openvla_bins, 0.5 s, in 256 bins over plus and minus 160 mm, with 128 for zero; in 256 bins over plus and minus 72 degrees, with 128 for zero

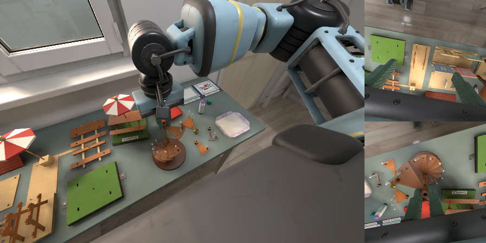R -55 5 385, 0 63 78, -89 36 -29, 14. L -441 188 146, 0 62 78, -90 34 -27, 110. Base. Head -26 51. Camera 522, 0 -62 -78

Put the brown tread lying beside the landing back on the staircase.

127 137 141 128 126 125 21 128 128 128 128 128 128 255 128 128 128 128 128
